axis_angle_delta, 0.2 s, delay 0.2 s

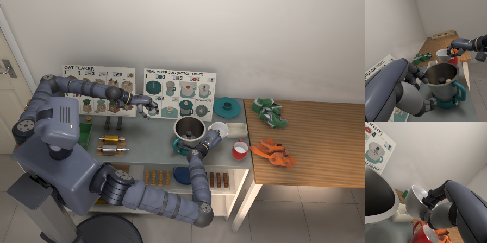R 643 -369 183, 66 -11 -74, 74 -4 67, 0, tips 15 41 124, 23 55 125, 6 56 126, -10 43 56, -22 42 51. L 534 -58 273, 3 -53 -85, -74 56 -37, 20, tips 15 -22 124, 15 -72 125, 6 -43 74, -10 -40 66, -21 -39 60. Base. Camera -274 -640 1460, 56 28 -78, 50 -86 5

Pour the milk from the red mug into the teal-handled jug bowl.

right position: 0.1 0.0 -8.2; rotation: 0.63 0.06 -0.77 5.8; gripper: 0.0; thumb: 0.3 2.1 -0.9; index: -0.1 -0.9 -0.3; middle: -0.1 -1.3 -0.7; ring: 0.0 0.0 0.0; little: 0.0 0.0 0.0
left position: 0.0 0.0 0.0; thumb: 0.0 0.0 0.0; index: 0.0 0.0 0.0; middle: 0.0 0.0 0.0; ring: 0.0 0.0 0.0; little: 0.0 0.0 0.0
base: 0.0 0.0 0.0
